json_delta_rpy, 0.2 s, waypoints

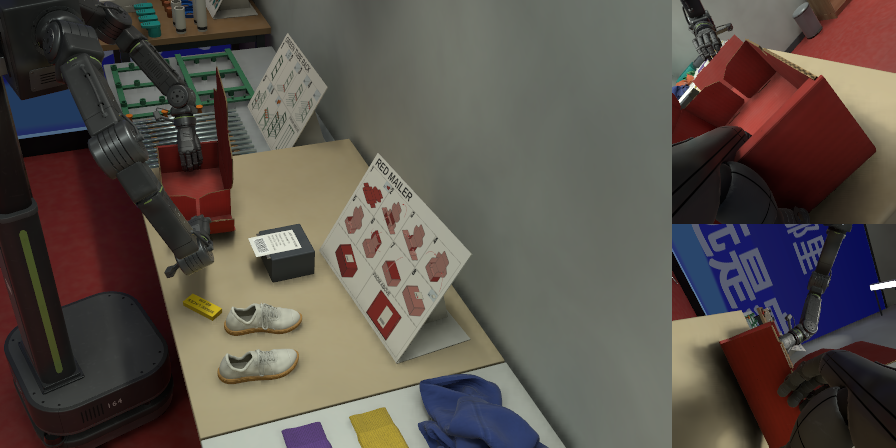R 235 -435 68, 51 37 -78, 11 87 48, 50, tips 12 8 104, 18 71 105, 3 70 105, -10 71 103, -23 73 92. L 379 -44 18, 4 0 -100, 37 93 1, 13, tips 13 -22 105, 18 -47 103, 4 -48 104, -10 -45 102, -24 -46 91. Base. Camera -368 -1810 1241, 47 64 -60, 82 -57 4

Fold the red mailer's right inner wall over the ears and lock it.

{"right": {"position": {"x": 18.5, "y": 45.7, "z": 2.8}, "rotation": {"roll": 7.5, "pitch": 3.0, "yaw": 2.7}, "grip": 0.62, "thumb": {"thumb_x": 0.3, "thumb_y": 0.3, "thumb_z": -0.1}, "index": {"index_x": 0.0, "index_y": 0.2, "index_z": 0.0}, "middle": {"middle_x": 0.4, "middle_y": 1.6, "middle_z": 0.3}, "ring": {"ring_x": -0.3, "ring_y": -0.3, "ring_z": 0.0}, "little": {"little_x": 0.2, "little_y": -0.4, "little_z": 0.0}}, "left": {"position": {"x": -1.4, "y": 2.7, "z": -12.8}, "rotation": {"roll": -0.1, "pitch": 2.1, "yaw": 0.7}, "grip": 0.00, "thumb": {"thumb_x": 0.6, "thumb_y": -11.5, "thumb_z": -3.1}, "index": {"index_x": -0.2, "index_y": -0.4, "index_z": 0.2}, "middle": {"middle_x": 0.1, "middle_y": -0.5, "middle_z": 0.4}, "ring": {"ring_x": 0.0, "ring_y": -0.6, "ring_z": 0.0}, "little": {"little_x": 0.9, "little_y": -0.3, "little_z": 0.1}}, "base": {"forward": -0.1, "left": 0.0, "turn_left": 0.0}}
